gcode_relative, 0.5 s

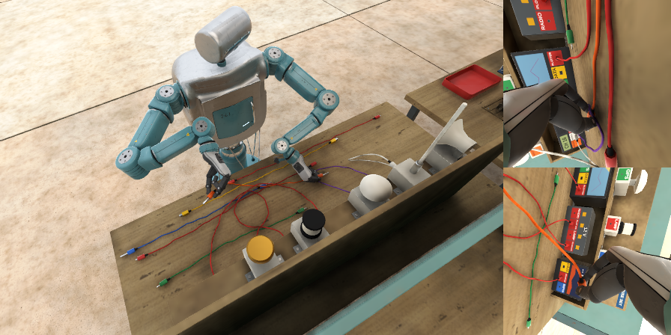R 518 -253 226, 42 -67 -61, 84 54 0, 4, tips 15 33 124, 16 58 126, 7 45 63. L 543 199 12, 21 76 -61, -96 27 0, 2, tips 15 -35 124, 15 -59 126, 7 -44 68. Base. Camera 1001 -297 995, -54 22 -81, 47 88 -7

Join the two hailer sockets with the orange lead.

T1 G91 G1 X-0.3 Y24.7 Z0.3 A0.0 B0.0 C0.0 S0.0
T2 G91 G1 X-4.2 Y15.2 Z42.4 A0.0 B0.0 C0.0 S0.0
T2 M100 (middle) 0.1 -0.2 -4.6
